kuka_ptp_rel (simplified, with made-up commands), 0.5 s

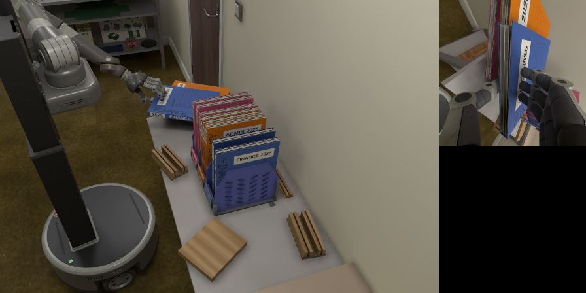R joints -101 81 -45 126 -27 8 140, 461 137 123, 65 -48 -59, 47 -35 81, 33, tips 0 -32 176, 30 24 178, 0 24 177, -30 24 178. Torso joints 867. Base. Camera -14 -1356 1181, 36 65 -67, 88 -48 1

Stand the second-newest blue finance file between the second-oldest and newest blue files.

PTP_REL {A1 6.70, A2 -22.18, A3 -8.01, A4 7.94, A5 -7.30, A6 -0.43, A7 -14.49}
GRIP(10.6)
SET_thumb({thumb_x 0.0, thumb_y 0.9, thumb_z 0.7})
SET_index({index_x 0.0, index_y -1.1, index_z -0.1})
SET_middle({middle_x 0.0, middle_y -1.9, middle_z 0.4})
SET_ring({ring_x 0.0, ring_y -2.7, ring_z -0.3})
